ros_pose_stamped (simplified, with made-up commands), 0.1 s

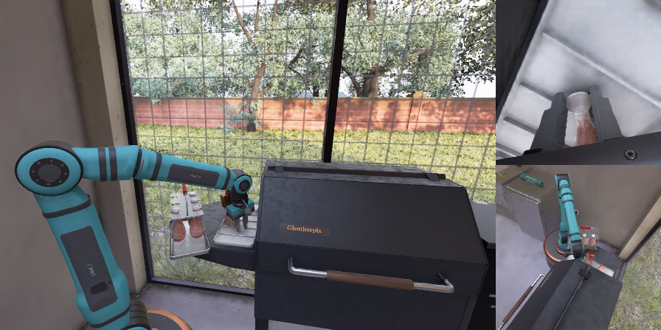R 499 165 869, 8 12 -99, -93 -34 -12, 25. Base. Camera 303 -665 1380, 25 93 -26, 97 -26 1
pose: {position: {x: 0.4989, y: 0.1649, z: 0.8691}, orientation: {x: -0.819, y: 0.569, z: 0.000, w: 0.072}}
gripper: {position: 0.0250}
base: {forward: 0.0000, left: 0.0000, turn_left: 0.000}

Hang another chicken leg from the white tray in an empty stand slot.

pose: {position: {x: 0.4988, y: 0.1655, z: 0.8700}, orientation: {x: -0.819, y: 0.569, z: 0.000, w: 0.072}}
gripper: {position: 0.0240}
base: {forward: -0.0002, left: 0.0002, turn_left: 0.000}
